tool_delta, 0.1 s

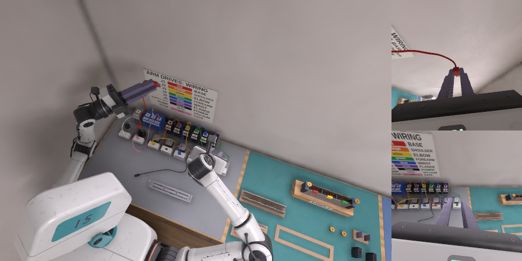R 111 839 386, 31 78 55, 87 0 -50, 27. L -144 605 545, 89 -17 43, -17 -99 -4, 17. Base. Camera 1274, 2 86 51, 100 -3 0

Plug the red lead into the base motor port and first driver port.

R500500500 L516511519496501505483 B500500500
